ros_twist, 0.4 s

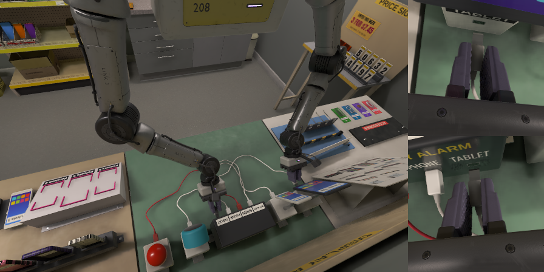R 348 -48 61, 72 2 -70, 3 -100 0, 14. L 330 327 62, 70 2 -71, 3 -100 0, 14. Base. Camera 502 -205 788, -54 24 -81, 30 95 8

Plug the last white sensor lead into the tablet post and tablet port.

right_twist: {linear: {x: 0.000, y: 0.000, z: 0.000}, angular: {x: 0.00, y: 0.00, z: 0.00}}
right_gripper: {position: 0.000}
left_twist: {linear: {x: 0.013, y: 0.001, z: -0.007}, angular: {x: 0.00, y: 0.00, z: -0.01}}
left_gripper: {position: 0.000}
cmd_vel: {linear: {x: 0.000, y: 0.000}, angular: {z: 0.000}}
